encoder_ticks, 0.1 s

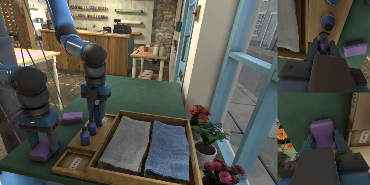R joints 21 -8 107 0 -99 -115, 363 -325 808, 0 0 -100, 100 7 0, 54. L joints -44 36 55 0 -92 -46, 480 -178 857, 0 0 -100, -100 1 0, 32. Torso joints 717. Base. Camera 706 -673 1189, -13 91 -40, 98 17 6
2289,1954,3270,2049,917,735,54,1542,2459,2678,2050,1006,1523,32,717,0,0,2048

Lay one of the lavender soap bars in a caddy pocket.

2289,1954,3271,2049,916,735,50,1542,2459,2675,2050,1008,1523,28,717,0,0,2048
